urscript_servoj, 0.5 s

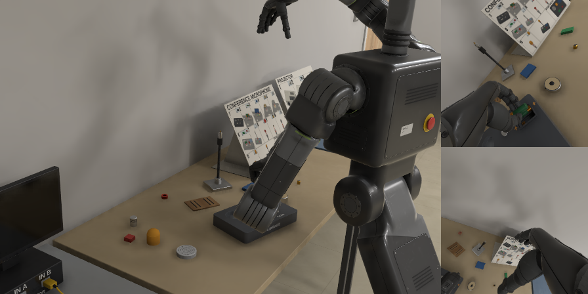R joints 116 22 -73 97 -98 104 -107, 435 -38 573, 0 0 -100, 100 0 0, 96, tips 15 -12 123, 21 106 124, 4 106 125, -13 107 122, -28 104 102. L joints 16 19 -56 116 -6 -85 54, 354 30 83, 1 -1 -100, -100 10 -1, 9, tips 15 -33 124, 24 -58 125, 6 -57 125, -10 -42 56, -22 -42 50. Torso joints 375. Base. Camera -694 1148 799, 70 -62 -35, -65 -76 5
servoj([2.0321, 0.3831, -1.2765, 1.6934, -1.7157, 1.8113, -1.8724]) # right
rq_move(0) # right
set_thumb([0.015, -0.012, 0.123]) # right
set_index([0.021, 0.106, 0.124]) # right
set_middle([0.004, 0.106, 0.125]) # right
set_ring([-0.013, 0.107, 0.122]) # right
set_little([-0.028, 0.104, 0.102]) # right
servoj([0.2794, 0.3335, -0.9826, 2.0187, -0.1003, -1.4857, 0.9405]) # left
rq_move(231) # left
set_thumb([0.015, -0.033, 0.124]) # left
set_index([0.024, -0.058, 0.125]) # left
set_middle([0.006, -0.057, 0.125]) # left
set_ring([-0.010, -0.042, 0.056]) # left
set_little([-0.022, -0.042, 0.050]) # left
set_torso([0.375])
set_base([0.000, 0.000, 0.0000])

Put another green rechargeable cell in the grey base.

servoj([0.2266, 0.2848, -0.9956, 1.9960, -0.2143, -1.5503, 1.0382]) # left
rq_move(255) # left
set_thumb([0.016, -0.047, 0.120]) # left
set_index([0.023, -0.053, 0.123]) # left
set_middle([0.006, -0.051, 0.122]) # left
set_ring([-0.011, -0.041, 0.057]) # left
set_little([-0.021, -0.041, 0.051]) # left
